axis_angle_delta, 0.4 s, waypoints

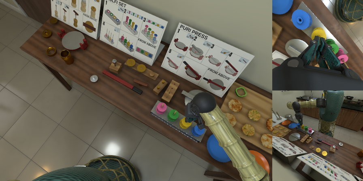R 426 -513 142, 0 0 -100, 11 99 0, 4. Base. Camera 207 -256 1043, 38 1 -93, -1 -100 -1

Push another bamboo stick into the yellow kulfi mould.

position: 0.0 0.0 0.0; gripper: 2.1
base: 0.0 0.0 0.0
